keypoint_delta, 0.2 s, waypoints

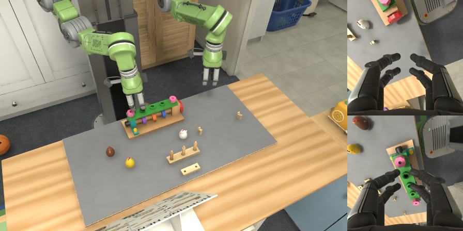R -116 727 698, 12 99 2, -16 0 99, 19, tips 18 -18 147, 18 18 147, -18 18 146, -18 -18 147. L 150 698 803, 0 100 0, 5 0 100, 20, tips 18 18 146, 18 -18 147, -18 -18 146, -18 18 147. Base. Camera 869, 2 75 66, 100 -2 0

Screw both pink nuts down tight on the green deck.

R495500493495501510480501496t500500500i500500500m500500500r500500500 L482504495489499503511499496t500500500i500500500m500500500 B500500500
